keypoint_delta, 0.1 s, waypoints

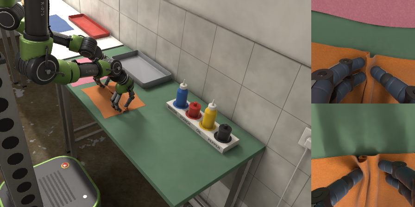R -85 827 1084, 0 100 -1, -82 -1 -57, 26, tips 0 -9 146, 12 29 147, -12 39 147. L -212 827 1259, -1 100 -1, 79 1 61, 6, tips 0 19 146, 12 -6 148, -12 -2 147. Base. Camera 845, 5 59 80, 100 -8 0

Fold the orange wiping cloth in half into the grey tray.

R499503499495499496503499503t500506499i500498500m500500500 L500502500497501498505501504t500499500i500506499m500502499 B500499500
